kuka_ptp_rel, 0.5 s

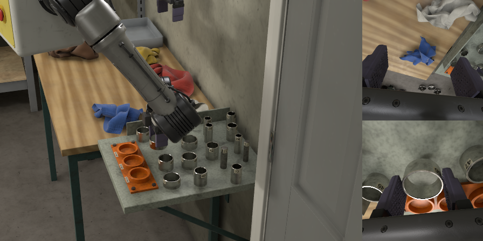R joints 31 28 -80 101 36 -80 84, 332 -85 59, 0 1 -100, -20 -98 -1, 55. L joints 61 40 -63 92 68 -98 46, 562 239 329, 0 0 -100, 0 -100 0, 94. Torso joints 566. Camera -450 -1513 1057, 45 74 -50, 86 -51 1

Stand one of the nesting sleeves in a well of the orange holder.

R: PTP_REL {A1 -4.94, A2 4.76, A3 -1.41, A4 10.25, A5 -5.15, A6 -2.54, A7 5.06}
R: GRIP(44.0)
